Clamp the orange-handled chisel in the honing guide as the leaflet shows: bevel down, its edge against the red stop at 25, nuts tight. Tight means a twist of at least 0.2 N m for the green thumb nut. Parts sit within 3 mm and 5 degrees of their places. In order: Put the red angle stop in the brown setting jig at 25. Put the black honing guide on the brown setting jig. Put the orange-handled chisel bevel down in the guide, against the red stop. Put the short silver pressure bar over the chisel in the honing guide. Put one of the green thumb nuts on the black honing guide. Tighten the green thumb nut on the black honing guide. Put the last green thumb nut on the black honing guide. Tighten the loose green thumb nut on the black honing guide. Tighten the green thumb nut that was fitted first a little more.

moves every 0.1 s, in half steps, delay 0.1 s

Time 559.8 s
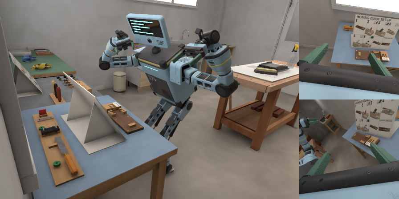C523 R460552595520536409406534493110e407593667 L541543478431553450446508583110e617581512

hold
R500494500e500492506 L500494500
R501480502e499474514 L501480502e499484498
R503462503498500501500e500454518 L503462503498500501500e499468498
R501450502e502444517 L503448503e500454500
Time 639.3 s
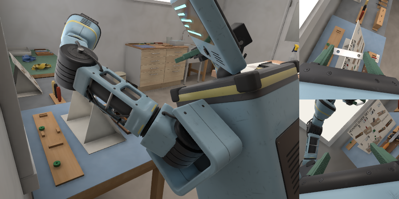C523 R535534456410536476489534593110e614572510 L415549470453577544568500574079e455529374

E390499
E385499
E400499
E432499
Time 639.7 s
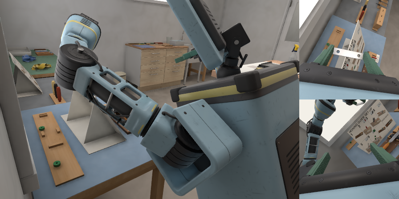C523 R535534456410536476489534593110e614572510 L415549470453577544568500574079e455529374

hold
hold
hold
hold
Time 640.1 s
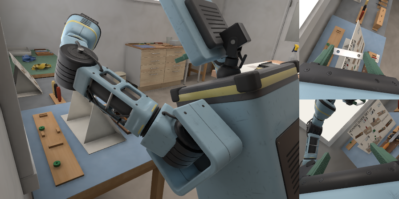C523 R535534456410536476489534593110e614572510 L415549470453577544568500574079e455529374

hold
hold
L515506516
L532514531
L548522549
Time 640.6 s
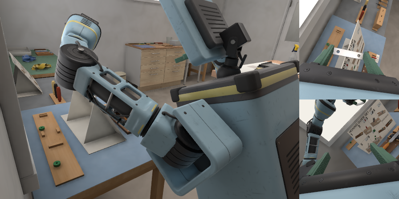C523 R535534456410536476489534593110e614572510 L416549471453577544568500574079e455529375

L559526561
L563534565
L563542563
L561550559
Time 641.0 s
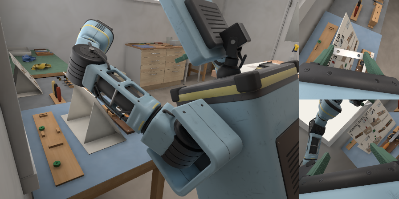C523 R535534456410536476489534593110e614572510 L430556485453577543568500574079e461531388

L557558555
L555564551
L549570548500502500500
L546576543500506500500
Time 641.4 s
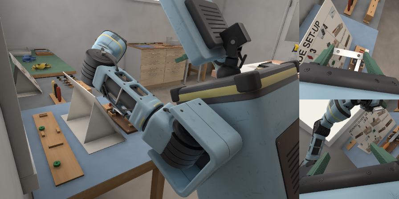C523 R535534456410536476489534593110e614572510 L442569497453577543568500573079e466537398

L542580538500508500500e514532532
L536586533500510500500e511532524
L533590530502510499500e506538521
L531592527502512499500e503548518
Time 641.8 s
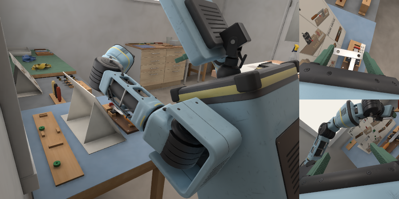C523 R535534456410536476489534593110e614572510 L451588505456577546572500569079e468545404

L528590524500514500500
L527586522500514500500
L525584519500512500500
L515562513
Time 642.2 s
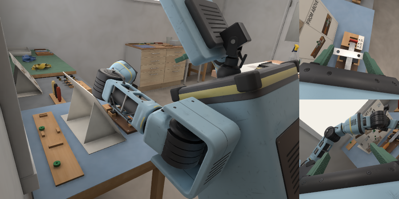C523 R535534456410536476489534593110e614572510 L456605510460577550578500563079e470553406

L506544505
L503524500500502500500
hold
hold
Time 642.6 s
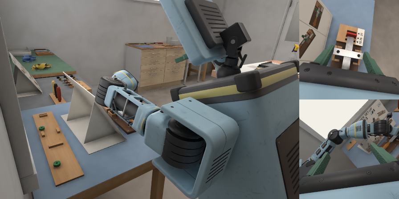C523 R535534456410536476489534593110e614572510 L459616512462577551580500560079e471559408

hold
hold
L500506503
L501514504
L502516503503498500500
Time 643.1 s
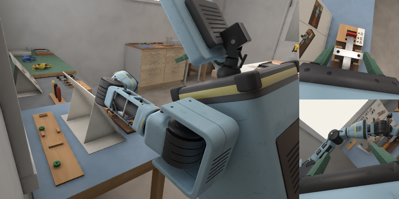C523 R535534456410536476489534593110e614572510 L459617512462577551580500560079e471560409

L501512502
L500512500500500500500
L500514500
L500516500
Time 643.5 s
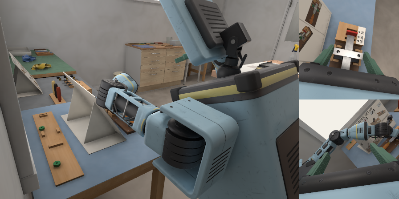C523 R535534456410536476489534593110e614572510 L459620512461576552580500560079e471562409

L500516500
L500516500
L500516500
L500512500
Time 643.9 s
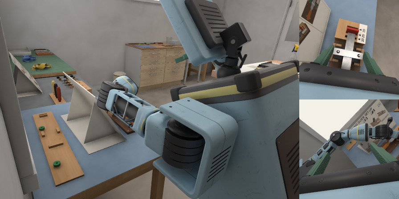C523 R535534456410536476489534593110e614572510 L459624512461576552580500560079e472564409

hold
hold
hold
L500500500500500500515
hold
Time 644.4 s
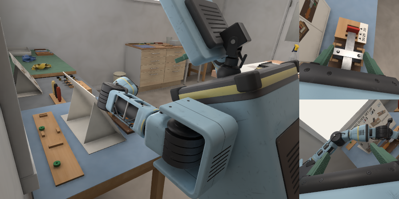C523 R535534456410536476489534593110e614572510 L459624512461576552580500560082e472564409

hold
hold
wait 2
L500474500
L497448500500500500495
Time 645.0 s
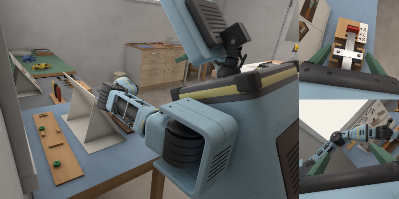C523 R535534456410536476489534593110e614572510 L459624512461576552580500560094e472563409

L484426492501496502500
L472418483501494502493e484448482
L460408478502490503500
L453406475504488505493
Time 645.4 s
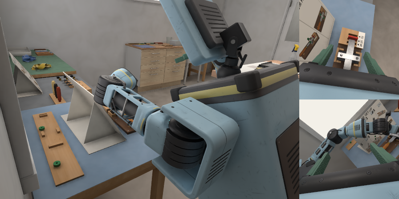C523 R535534456410536476489534593110e614572510 L455607510459575551578500563083e468553405

L451404475504488505500
L449406473502490503494
L449404473505490504500
L452406474504488505493
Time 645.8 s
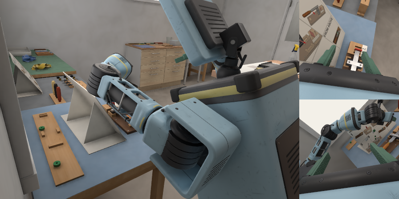C523 R535534456410536476489534593110e614572510 L444586504452573550572500569070e465543399

L452406474504488505500
L449404473504488505494
L443410468502488503500
L439416463502490503497
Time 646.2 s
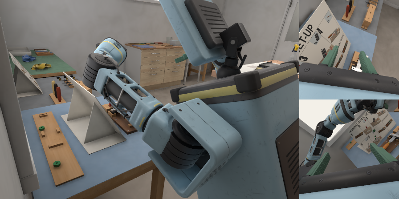C523 R535534456410536476489534593110e614572510 L433566498446569547566500575057e465535395

L433428458502492503500
L425440452502492503500e489478466
L419456444502494503500e481482459
L417468440
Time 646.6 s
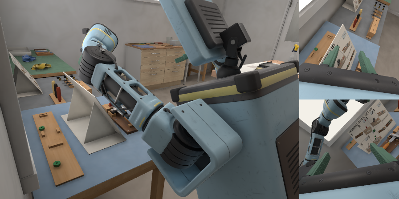C523 R535534456410536476489534593110e614572510 L417551489441567545561500579054e462530388

L414486437
L413498436500498500497
L417520438
L422540444
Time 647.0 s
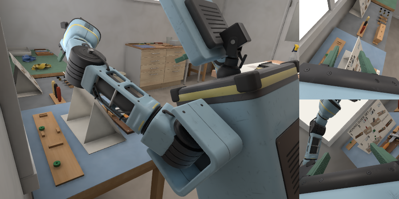C523 R535534456410536476489534593110e614572510 L401548476441567544560500580052e457531382

L432564454
L442580461
L459594473
L469600483
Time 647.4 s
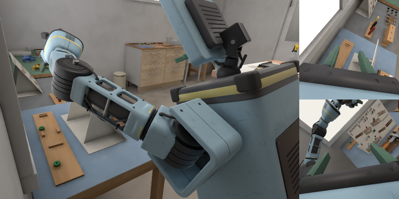C523 R535534456410536476489534593110e614572510 L384563465440567544560500580051e449542372

L476606488
L479606489
L479606489e491540492
L477606490
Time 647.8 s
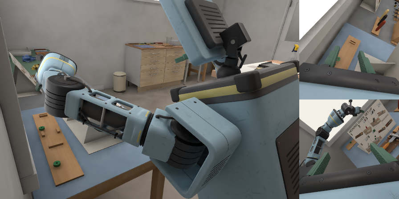C523 R535534456410536476489534593110e614572510 L379586463440567544560501580051e446552369

L477604490502500499500
L480606490
L480602490
L480598490
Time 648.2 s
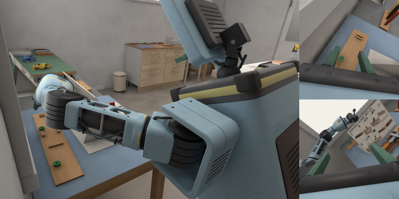C523 R535534456410536476489534593110e614572510 L375607461441567544560500580051e446560370

L484576492
L491554494
L496526498
hold
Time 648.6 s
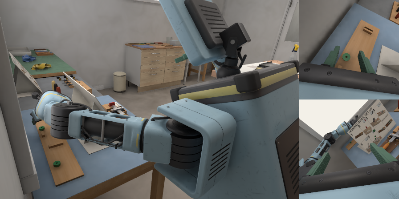C523 R535534456410536476489534593110e614572510 L371625459441567544560500580051e447570373

hold
hold
L500508500500506500493
L502518499501510502489
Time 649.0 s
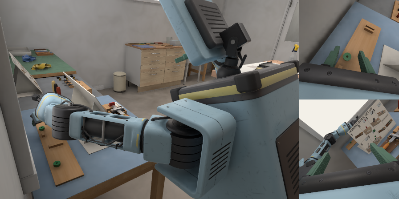C523 R535534456410536476489534593110e614572510 L371625459441567546561500579044e447570373

L500526497500508500500
L502528499500506500500
L501524502500504500500
L500522500
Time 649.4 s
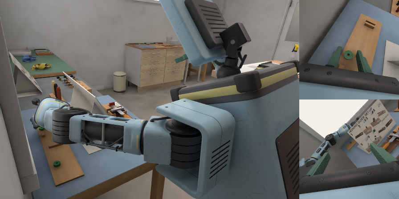C523 R535534456410536476489534593110e614572510 L371631459443567548565500576040e447574373

L500514500
hold
hold
L500500500500500500460
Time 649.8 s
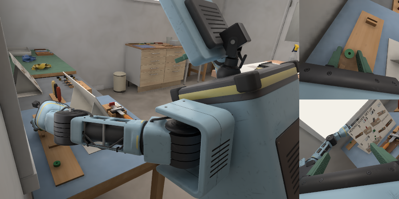C523 R535534456410536476489534593110e614572510 L371633459443567548565500576040e448575373

hold
hold
hold
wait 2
L501476502
